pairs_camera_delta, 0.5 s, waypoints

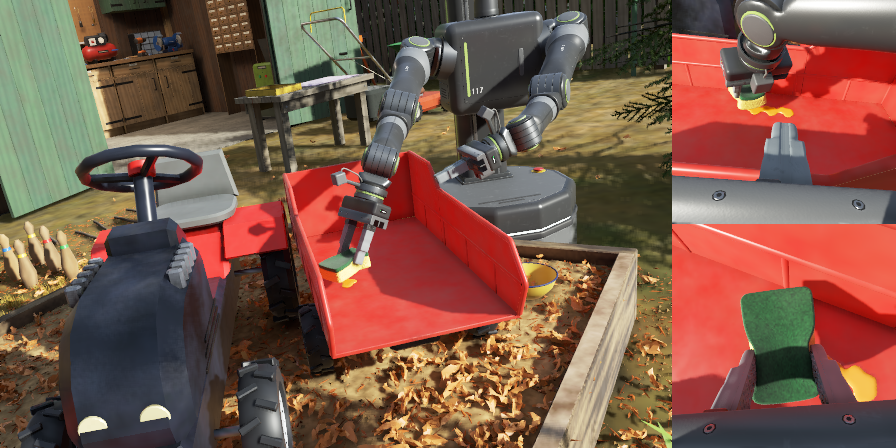R 30 67 1227, -30 95 -1, -59 -18 79, 45. L 232 -103 1291, -88 47 -3, -18 -29 94, 0. Camera 687, -15 -94 -32

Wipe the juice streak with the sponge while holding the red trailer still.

R: position x=+1 y=+8 z=+4 grip=-1 | L: position x=+1 y=+8 z=+4 rotation rx=+0.0 ry=+0.0 rz=+0.0
